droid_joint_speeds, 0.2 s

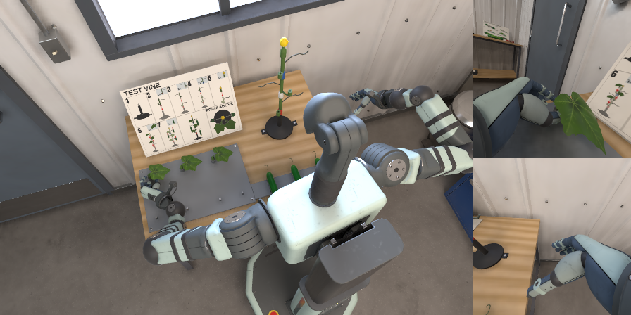R joints 137 117 52 122 62 9 -35, 391 -387 905, 20 62 -76, 82 -53 -22, 81, tips 13 -10 103, 18 89 104, 3 90 105, -11 90 102. L joints 38 56 80 79 -56 40 -33, 545 412 762, 89 -23 -40, -32 -93 -16, 12, tips 13 -22 104, 13 -56 105, 5 -37 62, -8 -34 56. Torso joints 719. Base. Camera -189 280 2091, 44 -14 -89, -43 -90 -7

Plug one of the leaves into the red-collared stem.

[0.00, 0.00, 0.00, 0.00, 0.00, 0.00, 0.00, 0.00, 0.000, 0.000, 0.000, 0.000, 0.000, 0.000, 0.000, 0.000, 0.000, 0.000, 0.000, 0.000, 0.01, -0.04, 0.01, -0.07, 0.04, -0.01, 0.04, 0.85, 0.000, 0.000, 0.000, 0.000, 0.000, 0.000, 0.000, 0.000, 0.000, 0.000, 0.000, 0.000, 0.000, 0.000, 0.000, 0.00]
